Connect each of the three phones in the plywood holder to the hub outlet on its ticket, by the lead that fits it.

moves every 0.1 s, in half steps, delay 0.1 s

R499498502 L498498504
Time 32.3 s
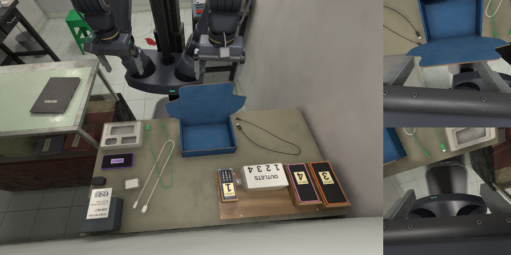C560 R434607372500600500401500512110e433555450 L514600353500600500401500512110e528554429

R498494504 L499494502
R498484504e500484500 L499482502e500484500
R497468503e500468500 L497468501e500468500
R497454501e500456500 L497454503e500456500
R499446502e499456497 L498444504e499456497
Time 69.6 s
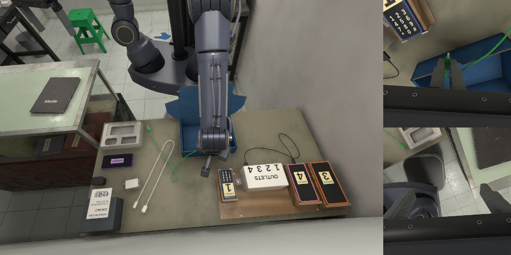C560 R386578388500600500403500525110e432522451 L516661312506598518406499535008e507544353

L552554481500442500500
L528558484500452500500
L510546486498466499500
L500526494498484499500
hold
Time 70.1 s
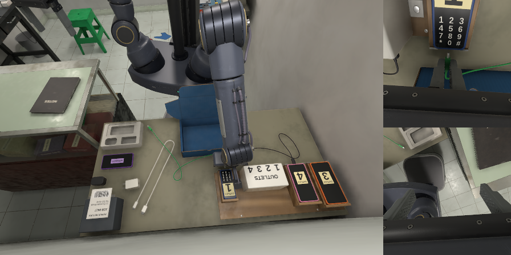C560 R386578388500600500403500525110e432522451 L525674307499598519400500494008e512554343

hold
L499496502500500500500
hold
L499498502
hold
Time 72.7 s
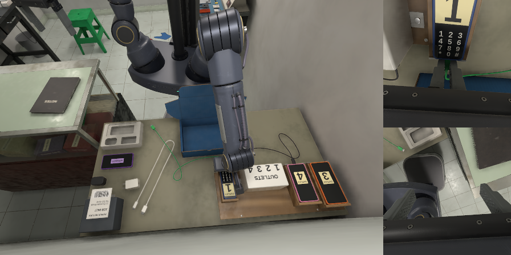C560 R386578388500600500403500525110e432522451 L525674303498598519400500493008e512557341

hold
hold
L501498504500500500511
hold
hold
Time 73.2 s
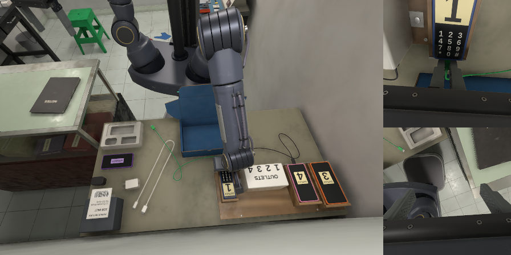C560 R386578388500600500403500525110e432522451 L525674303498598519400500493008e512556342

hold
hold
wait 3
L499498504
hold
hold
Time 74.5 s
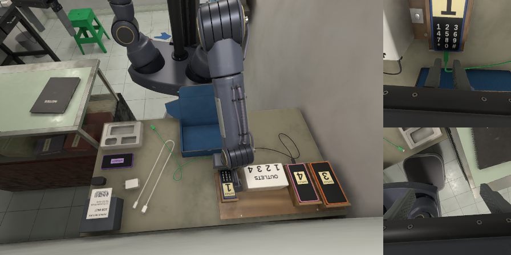C560 R386578388500600500403500525110e432522451 L524667304500598519400500499019e511553344

L438454523496562501500
L422476528496564501500
L415492530496562501500
L411498531495562503500
L406500532497564503500
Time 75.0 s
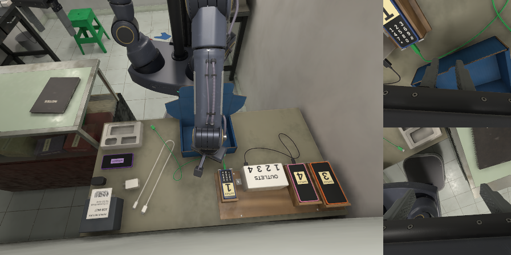C560 R386578388500600500403500525110e432522451 L507659310508599512414500551028e506543354

L408498532497562503500
L408498532497562503500e466492523
L411498531496562505500e466494521
L410500533498562506500
L410500533498562506500
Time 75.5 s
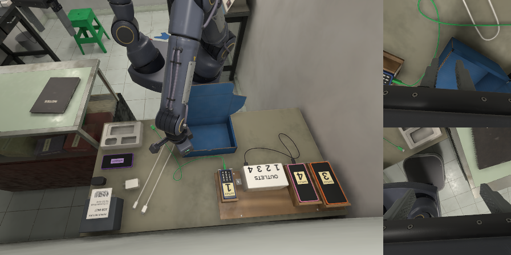C560 R386578388500600500403500525110e432522451 L485659317509599505450500586028e497540361

L412500535498562506500
L410498541498564506500
L417498552501562504500
L421498566501562504500
L428500583501560504500
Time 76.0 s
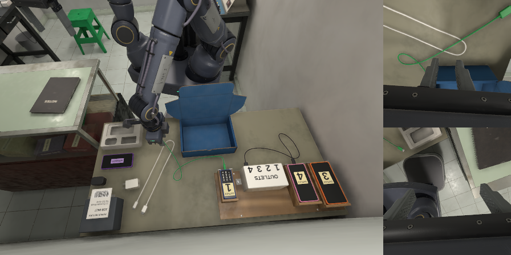C560 R385578388500600500403500525110e432522451 L460659329506600500509500600028e491540364

L436500593501556504500
L447510597503554505500
L452524594503556505500
L467554573503556503500
L476576551503552503500
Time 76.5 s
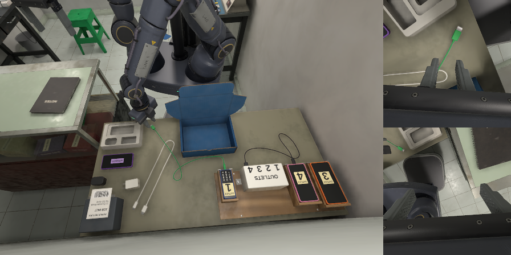C560 R385578388500600500403500525110e432522451 L445663352502600499556500583028e485539370

L488578532503542503500
L495556515501530503500
L500528506
hold
L502500501499500502500
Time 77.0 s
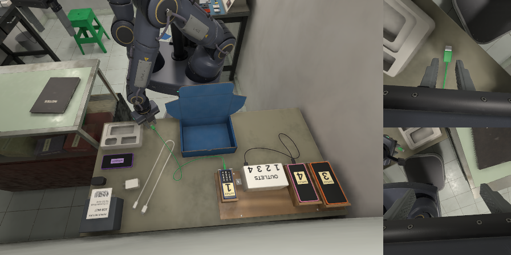C560 R385578388500600500403500525110e432522451 L442677357500600500577500564028e476548366

L502500501
hold
L501502503
L503518503
L505534504
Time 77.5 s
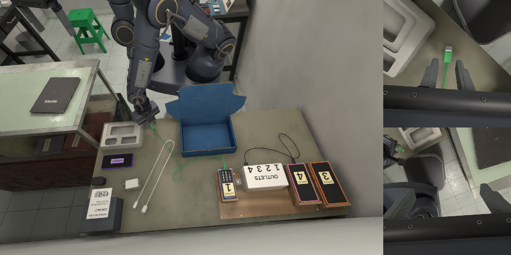C560 R385578388500600500403500525110e432522451 L442678357500600500577500564028e476549366

L506538502
L504530501500502500500
L502516501
hold
hold
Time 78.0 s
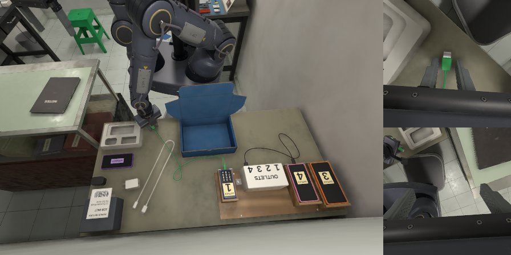C560 R385578388500600500403500525110e432522451 L443685357500600500578500563028e471554364

L502500501500500500472
hold
hold
hold
hold
L501498503
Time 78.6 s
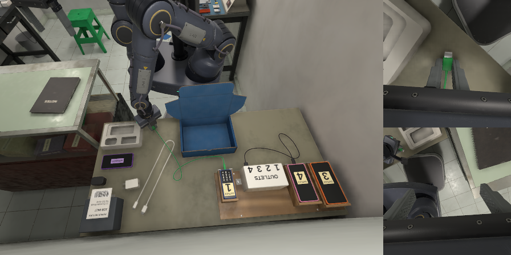C560 R385578388500600500403500525110e432522451 L443686357500600500578500563015e471554364

hold
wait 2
L503472499500496500500e510480514
L503444499500490500500e527460521
L504416495500478500500e547442525
L509410490500468500500
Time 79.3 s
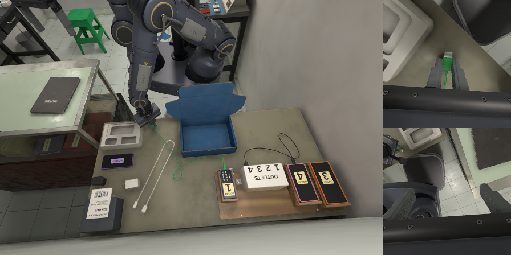C560 R385578388500600500403500525110e432522451 L443682357500600500576500564015e474550366

L513412477500462500500
L519426466500460500500
L529450446500460500500
L538472430500460500500
L547488416500460500500
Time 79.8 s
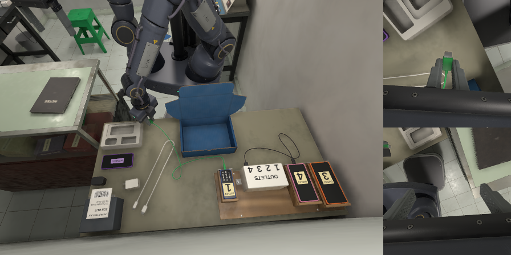C560 R385578388500600500403500525110e432522451 L447661350500600500551500586015e487538370

L548496412500460500500
L549500408498460499500
L549500410498460499500
L553500416498460499500
L559498426500460500500
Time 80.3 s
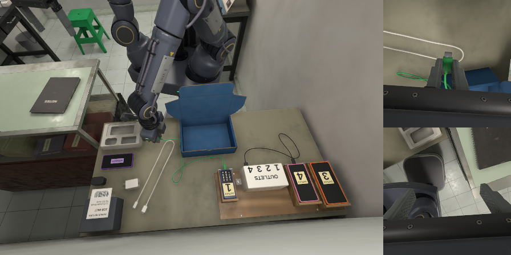C560 R385578388500600500403500525110e432522451 L459660327500600500517500598015e494540362

L567498439500460500500
L575498454500462500500
L587500470498460499500
L593500485498460499500e534490500
L600498495500460500500e539486504
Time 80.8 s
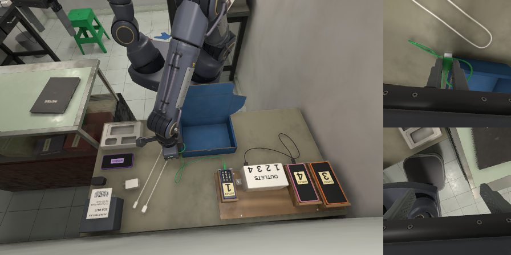C560 R386578388500600500403500525110e432522451 L477660312500600500482500598015e502542357

L604498501500460500500e544486505
L607498506500462500500e546488506
L609500507500460500500
L607498506501460498500
L608498504501460498500
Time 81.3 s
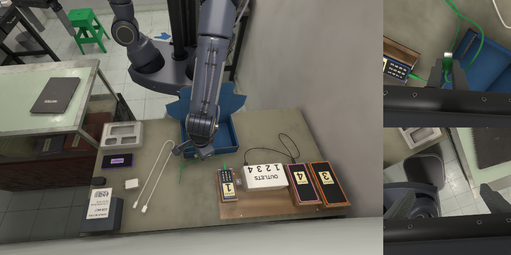C560 R386578388500600500403500525110e432522451 L503660312500600500449500586015e514538358

L610498505500460500500
L608500504500460500500
L607500506500460500500
L607498506499460497500
L605498505498460499500
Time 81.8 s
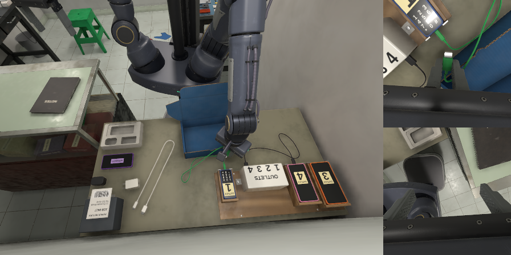C560 R386578388500600500403500525110e432522451 L531660313500600500422500562015e526538359

L608498504500460500500
L608498504500460500500
L605500505500460500500e533516489
L595508504500460500500
L586518499501460498500
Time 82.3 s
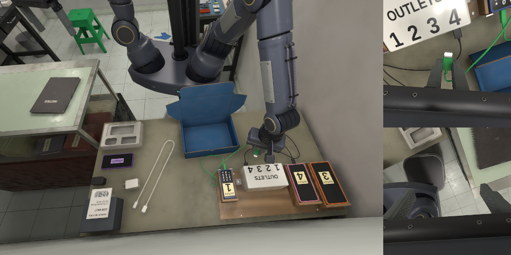C560 R386578388500600500403500525110e432522451 L558660313500600500405500531015e536540358

L563540492501462498500
L539558489498464499500
L518560489498470499500
L507546492498478499500
L500526494500488500500
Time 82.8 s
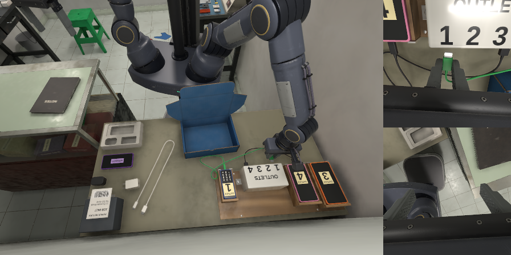C560 R386578388500600500403500525110e432522451 L572670311500600500400500499015e542550349

L498508499
L497498501
hold
hold
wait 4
L500496500
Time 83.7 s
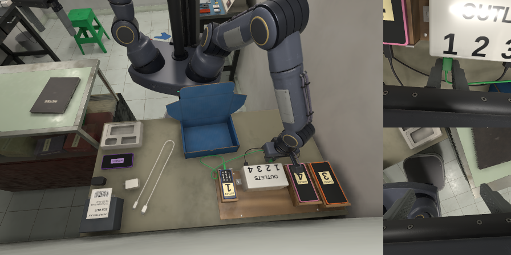C560 R386578388500600500403500525110e432522451 L573674310500600500400500493015e542553347

L499496497
L499498496
L499498496
L500498494498500499500
L500498492
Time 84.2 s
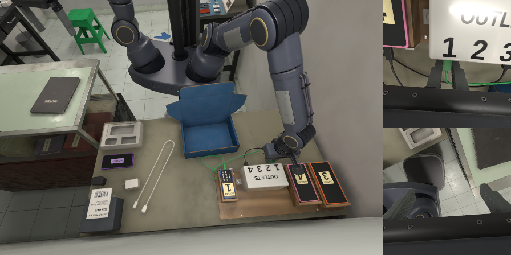C560 R386578388500600500403500525110e432522451 L573674309500600500400500493015e542553347

L501498490498500499500
L500496485496500501500
L499496483494500500500
L500496479
L501496477494500498500
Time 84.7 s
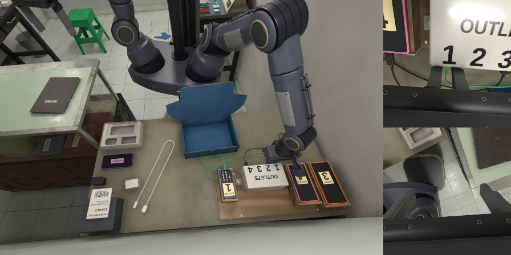C560 R386578388500600500403500525110e432522451 L573674307500600499400500493015e542554346

L501496475
L502496473
L502496473492502500500
hold
hold
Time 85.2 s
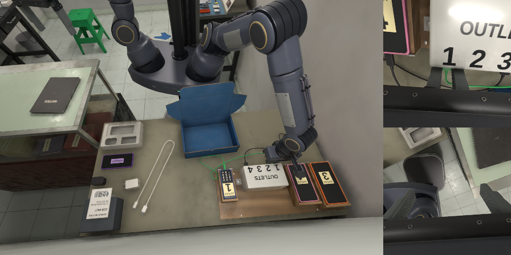C560 R386578389500600500403500525110e432522451 L573674307499600499400499493015e542555345

L501496490496500499500
L499496504501500498500
L500496508
hold
hold
